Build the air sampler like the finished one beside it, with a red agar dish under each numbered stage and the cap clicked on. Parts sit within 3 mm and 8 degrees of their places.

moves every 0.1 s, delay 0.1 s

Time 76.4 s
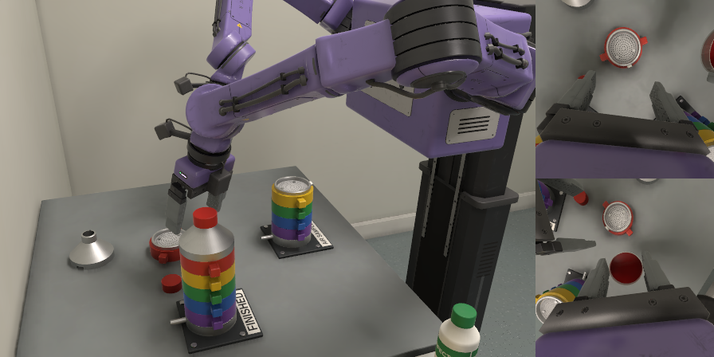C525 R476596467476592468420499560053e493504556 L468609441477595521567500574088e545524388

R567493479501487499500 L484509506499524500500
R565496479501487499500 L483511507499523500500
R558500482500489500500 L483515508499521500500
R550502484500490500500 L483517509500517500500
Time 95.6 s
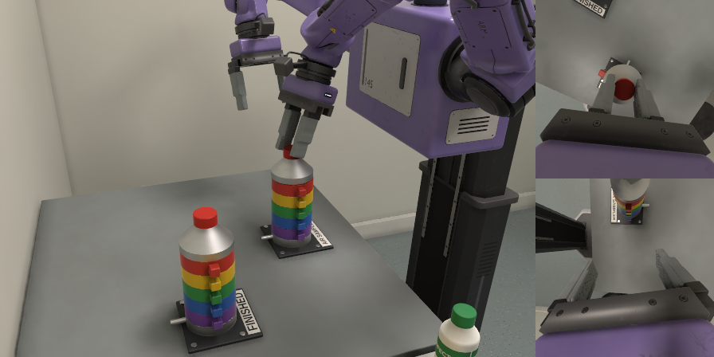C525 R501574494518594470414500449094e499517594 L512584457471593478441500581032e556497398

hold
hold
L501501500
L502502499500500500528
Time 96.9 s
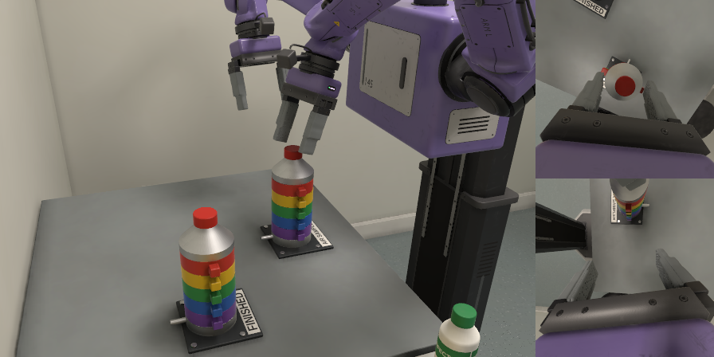C525 R501574494518594470414500449094e499517594 L512579456471593479443500582072e559496396

L479481477501514499510
L472483469501518499500
L468484465500520499509
L467487464500520500500
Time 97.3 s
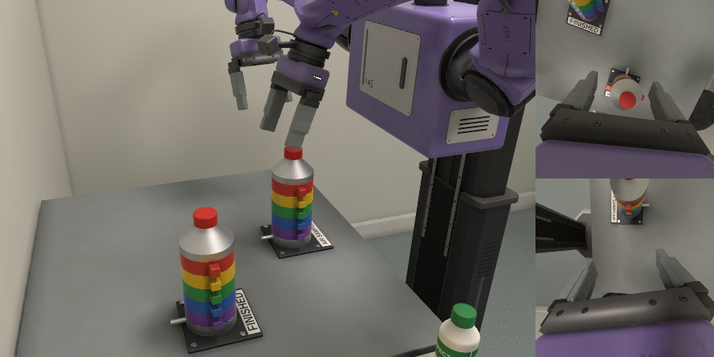C525 R501574494518594470414500449094e499517594 L504573447468594486460500592091e567499388

L467491465500518500503
L469496468500514500500
L472501471499511500500
L477504477
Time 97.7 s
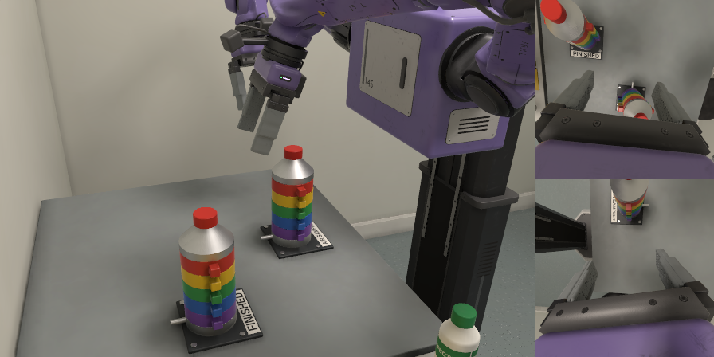C525 R501574494518594470414500449094e499517594 L493571436467594493478500598094e570504382

L483505484
L490504491500501500500
hold
hold
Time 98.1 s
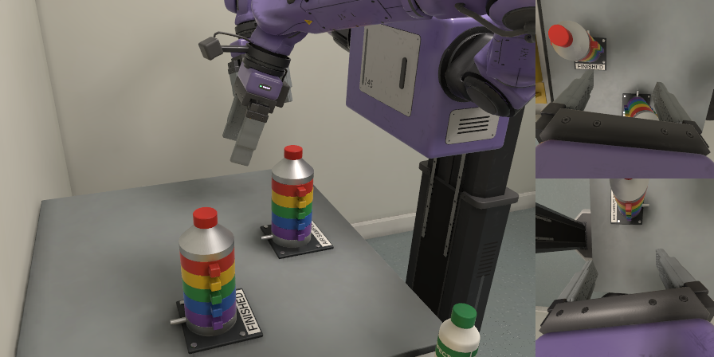C525 R501574494518594470414500449094e499517594 L489573431467594493481500598094e570506381

hold
hold
hold
hold
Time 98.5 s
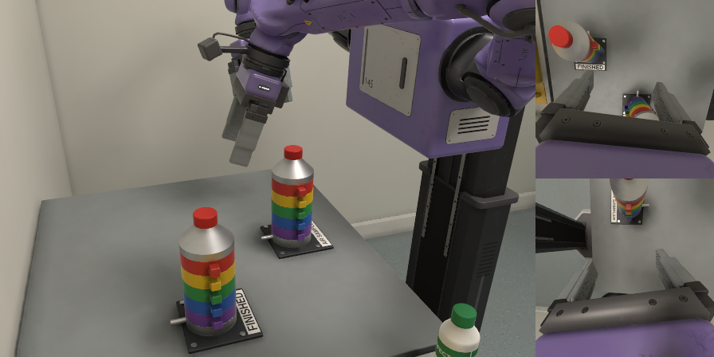C525 R501574494518594470414500449094e499517594 L489573431467594493481500598094e570506381

hold
hold
hold
hold
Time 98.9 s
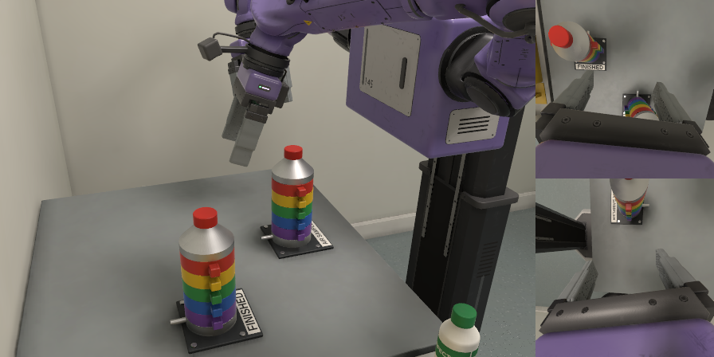C525 R501574494518594470414500449094e499517594 L489573431467594493481500598094e570506381

done
